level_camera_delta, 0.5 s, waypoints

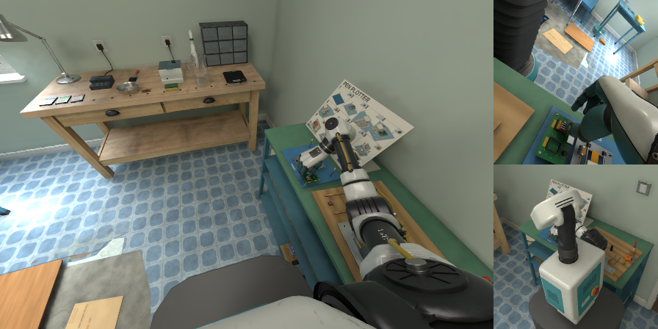R 263 596 444, 1 100 -3, -96 0 -28, 10, tips 13 28 125, 15 63 126, 6 43 74, -10 40 66, -21 39 60. Base. Head -15 48. Camera 655, 0 76 65, 100 0 0

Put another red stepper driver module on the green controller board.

R500483500500500501499t502502499i500500500m500500499r500500500l500500499 B500500500
